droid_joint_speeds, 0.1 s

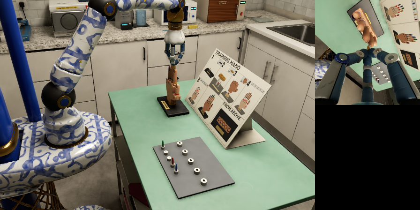R joints -20 30 1 71 0 79 81, 552 181 248, 0 0 -100, 49 -87 0, 0, tips 0 -7 146, 7 4 147, -6 3 147. Torso joints 540. Base. Camera 133 -892 715, 26 82 -52, 95 -30 1

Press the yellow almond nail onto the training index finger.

[0.00, 0.04, 0.00, 0.01, 0.00, -0.05, 0.00, 1.00, 0.000, 0.000, 0.000, 0.000, 0.000, 0.000, 0.001, 0.012, -0.002, 0.000, 0.000, 0.000, 0.00]
